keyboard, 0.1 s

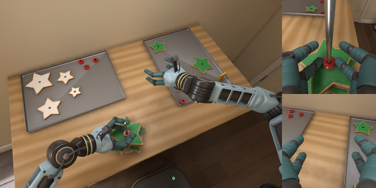R 91 535 389, -51 50 70, 81 0 59, 90, tips 19 -53 131, 19 53 131, -19 54 131, -19 -54 131. L -30 574 136, 77 50 40, 46 0 -89, 36, tips 19 26 131, 19 -26 131, -19 -19 134, -19 20 133. Base. Camera 668, 3 89 45, 100 -4 0

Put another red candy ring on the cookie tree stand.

L> x1 middle 0 -9 1 ring 0 8 1
